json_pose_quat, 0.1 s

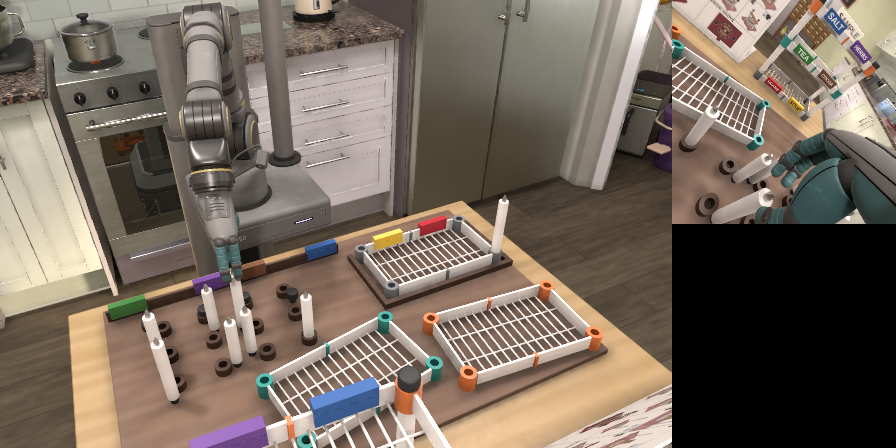R 529 -134 147, 0 0 -100, 96 -28 0, 29, tips 13 18 104, 20 60 105, 5 60 105. Base. Camera 1175 -249 663, -75 33 -57, 43 90 -3
{"arm": {"position": [0.529, -0.134, 0.147], "rotation": [0.001, -0.799, -0.601, 0.003], "gripper": 0.029, "thumb": [0.013, 0.018, 0.104], "index": [0.020, 0.060, 0.105], "middle": [0.005, 0.060, 0.105]}, "base": [0.000, 0.000, 0.000]}

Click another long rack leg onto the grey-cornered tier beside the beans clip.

{"arm": {"position": [0.528, -0.134, 0.123], "rotation": [-0.004, -0.799, -0.601, -0.001], "gripper": 0.022, "thumb": [0.013, 0.021, 0.104], "index": [0.020, 0.055, 0.105], "middle": [0.005, 0.055, 0.105]}}
